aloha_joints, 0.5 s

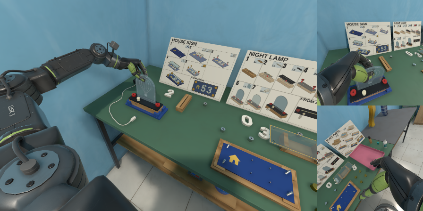R joints 77 114 -36 138 -82 76 -65, 322 -362 1107, 55 52 -65, 47 -84 -27, 96, tips 15 -12 123, 21 106 124, 4 106 125, -13 107 122, -28 104 102. L joints 82 87 -80 79 132 -51 -5, 497 472 964, 15 -63 -76, -99 -11 -10, 0, tips 14 -39 124, 23 -53 125, 6 -52 125, -10 -43 56, -22 -41 51. Torso joints 328. Base. Head 39 41. Camera 85 54 1305, 59 47 -66, 63 -78 0
[1.424, 1.515, -1.389, 1.380, 2.305, -0.890, -0.084, 0.00, 0.014, -0.039, 0.124, 0.023, -0.053, 0.125, 0.006, -0.052, 0.125, -0.010, -0.043, 0.056, -0.022, -0.041, 0.051, 1.349, 1.997, -0.625, 2.406, -1.434, 1.325, -1.135, 1.00, 0.015, -0.012, 0.123, 0.021, 0.106, 0.124, 0.004, 0.106, 0.125, -0.013, 0.107, 0.122, -0.028, 0.104, 0.102, 0.328, 0.000, 0.000, 0.000, 0.678, 0.721]

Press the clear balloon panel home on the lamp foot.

[1.418, 1.512, -1.389, 1.365, 2.327, -0.898, -0.095, 0.00, 0.013, -0.057, 0.116, 0.021, -0.044, 0.121, 0.005, -0.042, 0.120, -0.010, -0.043, 0.055, -0.021, -0.041, 0.051, 1.349, 1.997, -0.625, 2.406, -1.434, 1.324, -1.136, 1.00, 0.015, -0.012, 0.123, 0.021, 0.106, 0.124, 0.004, 0.106, 0.125, -0.013, 0.107, 0.122, -0.028, 0.104, 0.102, 0.328, 0.000, 0.000, 0.000, 0.677, 0.721]
